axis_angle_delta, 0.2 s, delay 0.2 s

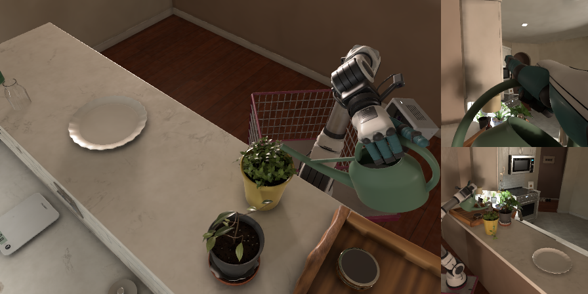R 655 -149 321, 76 35 -54, 64 -48 60, 0, tips 65 95 79, 22 45 59, 5 45 55, -12 44 53. Camera 1027 -514 840, -66 4 -75, 7 100 0

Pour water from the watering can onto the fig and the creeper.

position: -1.0 -1.9 2.3; rotation: 0.86 -0.50 -0.02 11.5; thumb: 0.0 0.0 0.0; index: 0.0 0.2 -0.2; middle: 0.0 0.1 -0.2; ring: 0.0 0.1 -0.2
